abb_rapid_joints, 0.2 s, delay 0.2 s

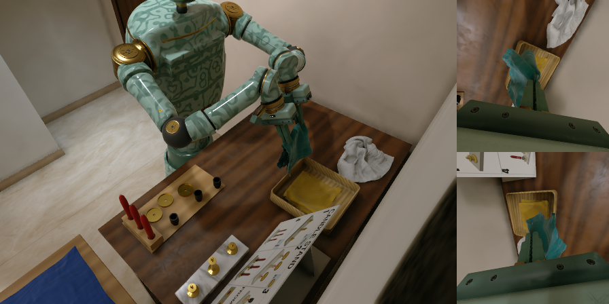R joints 79 16 -63 94 90 -120 5, 574 -38 257, 43 9 -90, -88 -16 -44, 2. L joints 74 17 -58 101 94 -135 34, 553 67 257, 45 0 -90, 88 18 44, 2. Torso joints 313. Base. Camera 897 -651 897, -48 50 -72, 74 67 -2
T_ROB_R: MoveAbsJ [79.0,15.9,-62.8,94.0,90.2,-119.5,4.5], vmax, fine, tool0;
T_ROB_R: g_MoveTo 1.9;
T_ROB_L: MoveAbsJ [74.5,17.3,-58.4,101.3,94.4,-135.0,33.7], vmax, fine, tool0;
T_ROB_L: g_MoveTo 2.4;
Set_torso [313.0];
Set_base [0.0,0.0,0.0];

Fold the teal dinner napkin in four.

T_ROB_R: MoveAbsJ [78.2,12.0,-62.5,85.6,75.3,-114.0,5.6], vmax, fine, tool0;
T_ROB_R: g_MoveTo 2.9;
T_ROB_L: MoveAbsJ [71.1,14.8,-52.7,91.1,72.9,-115.5,1.6], vmax, fine, tool0;
